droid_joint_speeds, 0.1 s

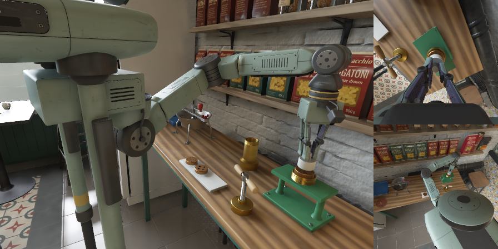R joints -7 115 81 93 65 96 46, 587 -352 190, 0 0 -100, 70 -71 0, 14. Torso joints 607. Base. Camera -16 -515 451, 63 70 -34, 75 -66 2

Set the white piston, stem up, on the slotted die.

[0.07, -0.01, 0.06, -0.11, -0.01, 0.07, 0.05, 0.94, 0.000, 0.000, 0.000, 0.00]
